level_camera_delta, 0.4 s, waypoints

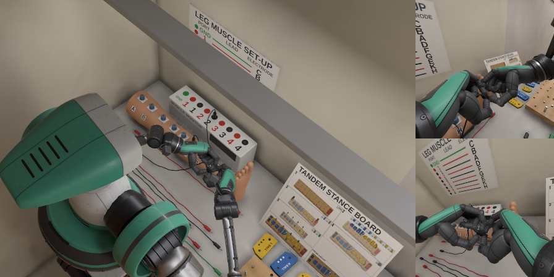R 81 1350 826, -58 57 58, 71 0 70, 2, tips 18 33 107, 19 56 108, 7 45 63, -10 43 56, -22 42 51. L 85 1342 826, 48 74 -47, -87 33 -37, 5, tips 18 -29 106, 19 -54 108, 7 -43 74, -10 -40 66, -22 -39 59. Base. Camera 2420, 5 81 58, 100 -6 0

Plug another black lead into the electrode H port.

R511489490500500500512t500492500i499511500m500500504r500499501l501500500 L500501499500500500495t501490497i502508495m500500497r500500497l501500497
